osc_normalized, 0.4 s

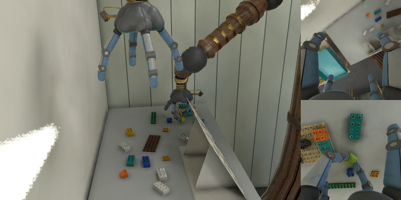R 372 -551 36, 0 -1 -100, 92 38 -1, 25, tips 0 -22 178, 135 0 166, -1 22 179, -136 0 165. L 773 152 551, 0 0 -100, 0 -100 0, 195, tips 0 110 179, 110 0 179, 0 -110 179, -110 0 179. Camera 964 912 769, -25 -90 -37, -96 28 -5

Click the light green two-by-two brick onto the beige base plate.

[-0.036, -0.049, 0.162, 0.003, -0.006, 0.063, 0.90, 0.000, 0.000, 0.000, -0.033, 0.000, 0.022, 0.000, 0.000, 0.000, 0.063, 0.000, 0.039, 0.000, 0.000, 0.000, 0.000, 0.000, 0.000, -1.00, 0.000, 0.000, 0.000, 0.000, 0.000, 0.000, 0.000, 0.000, 0.000, 0.000, 0.000, 0.000]
